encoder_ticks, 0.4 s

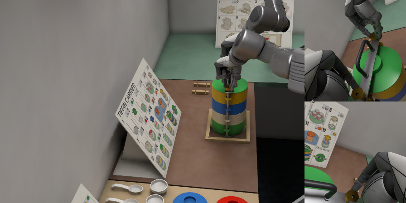R joints 111 49 -103 134 70 -84 136, 557 -78 243, 0 1 -100, 90 -44 -1, 11, tips 15 32 134, 16 68 135, 7 49 68, -11 46 60. L joints 96 67 -92 132 70 -43 45, 559 88 242, 0 1 -100, -63 77 1, 10, tips 16 -32 134, 16 -70 135, 7 -48 68, -11 -46 61. Torso joints 701. Base. Camera 538 1320 950, 21 -82 -53, -98 -20 -7
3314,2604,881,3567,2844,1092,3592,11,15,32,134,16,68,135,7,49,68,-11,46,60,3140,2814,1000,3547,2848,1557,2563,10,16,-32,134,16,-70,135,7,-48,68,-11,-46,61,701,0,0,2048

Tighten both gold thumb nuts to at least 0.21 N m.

3338,2523,902,3483,3032,987,3801,0,17,57,125,20,44,126,7,48,68,-11,46,60,3160,2811,1012,3475,3157,1623,2109,0,17,-57,125,20,-45,126,7,-48,68,-12,-46,60,701,0,0,2048
